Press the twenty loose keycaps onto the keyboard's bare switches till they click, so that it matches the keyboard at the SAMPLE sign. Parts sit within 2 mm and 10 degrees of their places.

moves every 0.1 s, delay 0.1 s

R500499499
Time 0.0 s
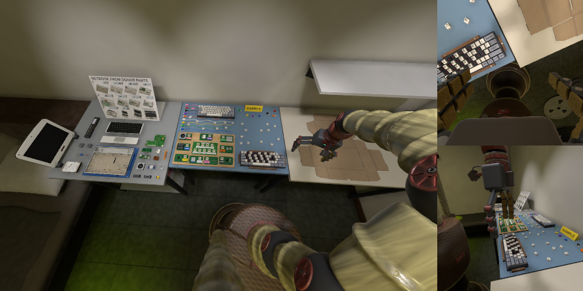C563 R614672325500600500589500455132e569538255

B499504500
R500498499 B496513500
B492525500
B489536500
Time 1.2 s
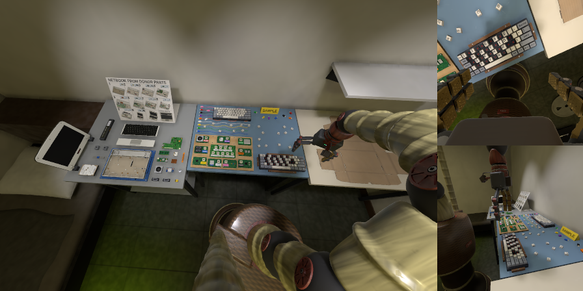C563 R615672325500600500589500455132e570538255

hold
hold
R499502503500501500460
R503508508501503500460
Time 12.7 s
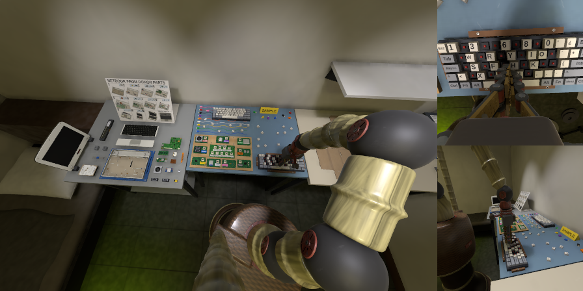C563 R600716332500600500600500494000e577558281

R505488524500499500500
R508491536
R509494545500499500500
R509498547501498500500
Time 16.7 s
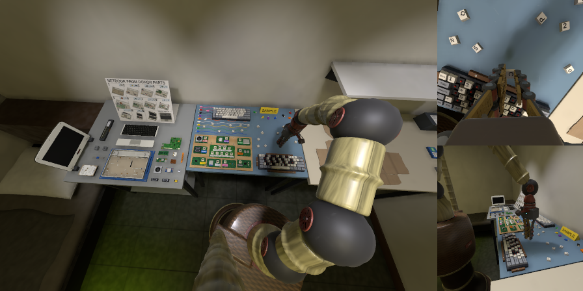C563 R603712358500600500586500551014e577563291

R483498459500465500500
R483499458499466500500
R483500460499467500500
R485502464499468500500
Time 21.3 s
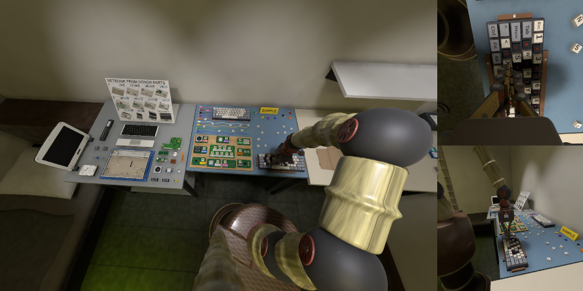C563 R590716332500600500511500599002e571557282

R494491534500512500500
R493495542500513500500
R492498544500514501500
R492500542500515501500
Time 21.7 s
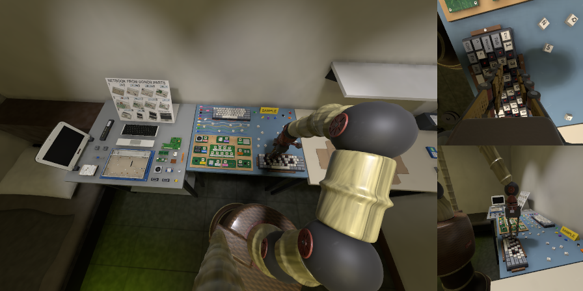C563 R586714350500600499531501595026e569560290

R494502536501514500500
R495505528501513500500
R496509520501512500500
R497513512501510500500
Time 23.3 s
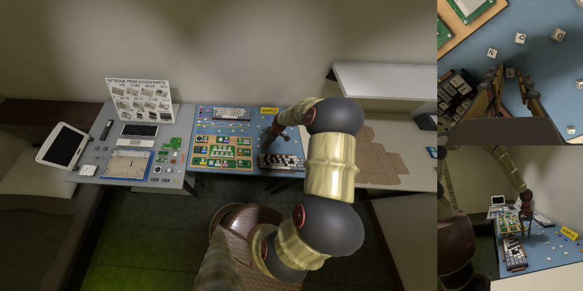C563 R583725365500600499556500583026e569572302

hold
R501499499
hold
hold
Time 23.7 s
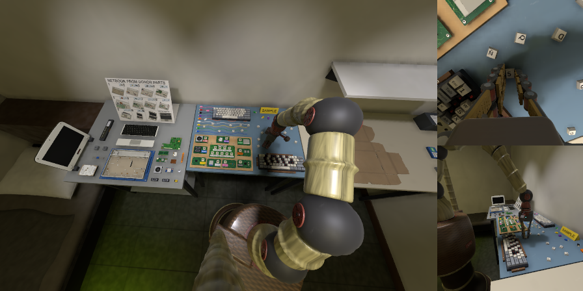C563 R584725365500600500556500583015e569572302

R500498499
hold
R500498499500500500495
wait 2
R500492498
R500486498
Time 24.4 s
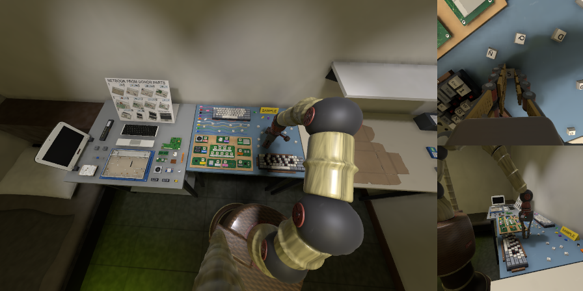C563 R583724365500600499556500583015e569572302

R501483498501505500500
R501484496500511501500
R503482492500518501500
R507480488500524500500
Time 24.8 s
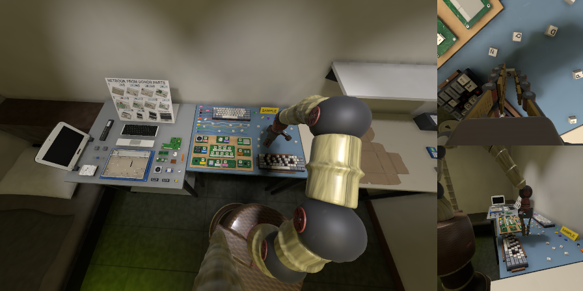C563 R584718364500600500568500573015e569567298

R511483480499530500500
R514488473499533500500
R516495468500533500500
R517499467500532500500
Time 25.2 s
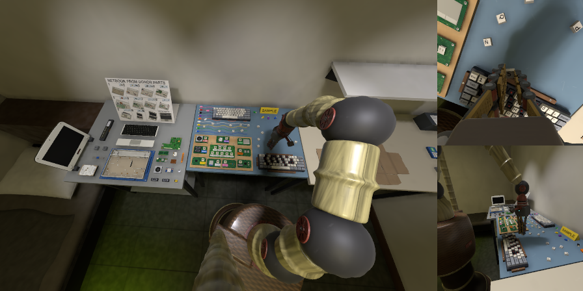C563 R589713354500600500594500535015e571561291

R514503470499529500500
R511506477499525500500
R507508486499517500500
R504506493500510500500
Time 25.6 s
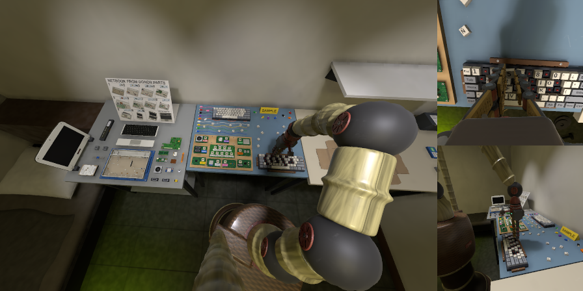C563 R594716345499600500600501499015e574560288

R501503496500505499500
hold
R500498498500500500500
hold
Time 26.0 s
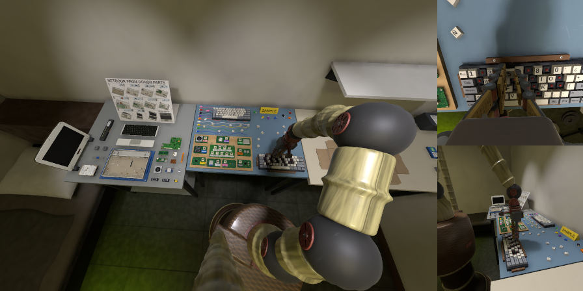C563 R594717344500600500600500494015e574561288

hold
R500500499
R500501498
R501503498
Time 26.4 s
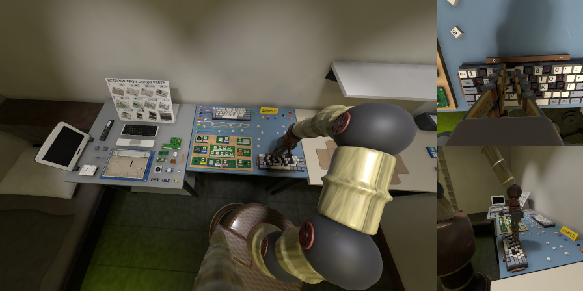C563 R594717344500600500600500494015e574561288

R501503498
R501502499
R500501499501500500510
R500500499501500500505
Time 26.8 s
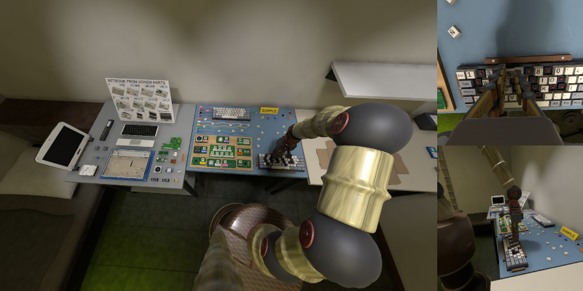C563 R594719343500600500600500494015e575562289

R500499498500500500500
hold
hold
hold
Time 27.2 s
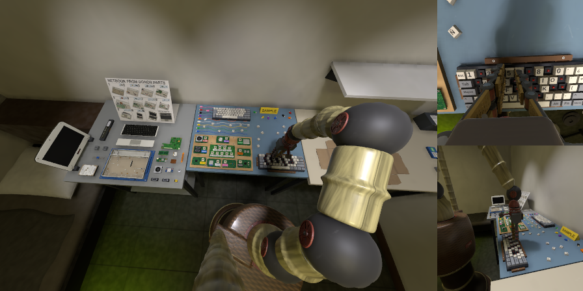C563 R594719343500600500600500494020e575562289

R501498499500500500489
R500497499
R500495500
hold
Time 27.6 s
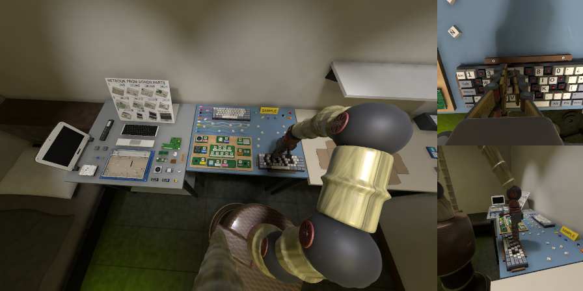C563 R594718343500600500600500494008e574562289

hold
R500499499500500500493
hold
hold
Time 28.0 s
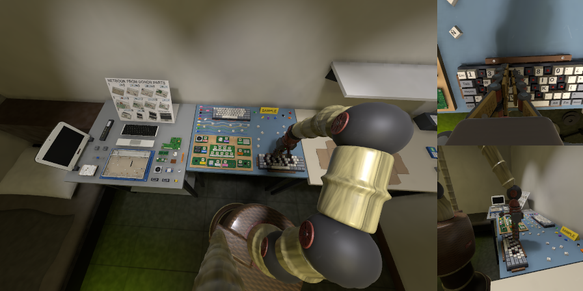C563 R594718344500600500600500494000e574562289

hold
hold
R501502498
R501507498
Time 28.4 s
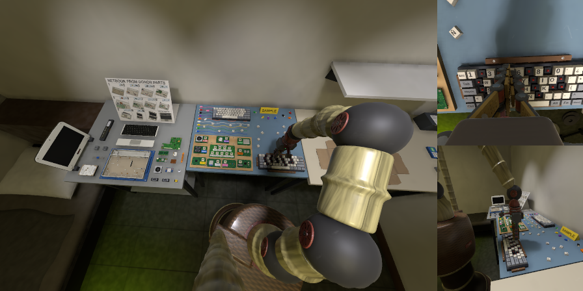C563 R594719344500600500600500494000e575562289

R500509499
R500509499
R500509499
hold
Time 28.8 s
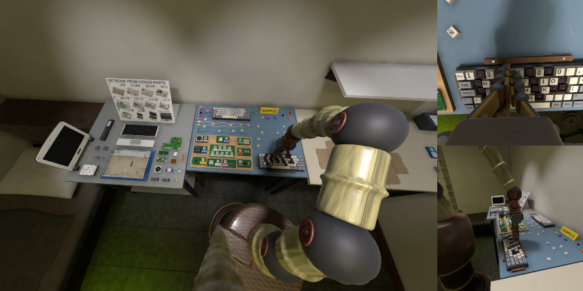C563 R595720345500600500600500494000e576563291

hold
R500501499501500500500
R500494499501500500520
R498490500501498500500
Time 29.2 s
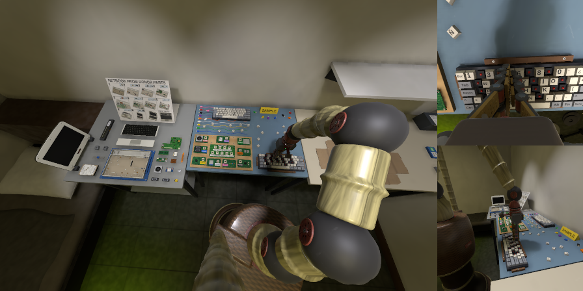C563 R594719344500600499600500494000e575563290

R496487502501495500500
R490487506500491500500
R485487512500488500500
R478491519500486500500
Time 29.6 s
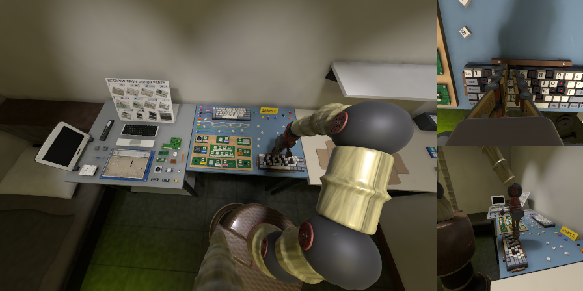C563 R590715347500600500600500506017e572560289

R473494525500485500500
R470497526500484500500
R471500525501483501500
R475503521501483501500
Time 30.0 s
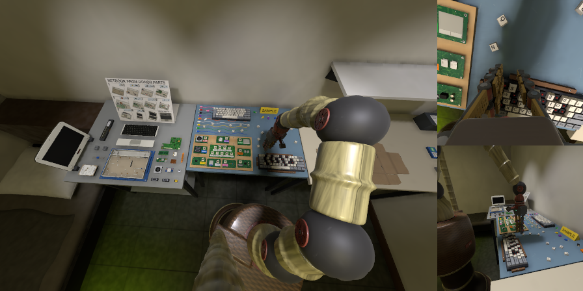C563 R578714358500600500595500530026e566562294

R480506517501484501500
R486510512501487500500
R491512507501489500500
R495510503500492500500
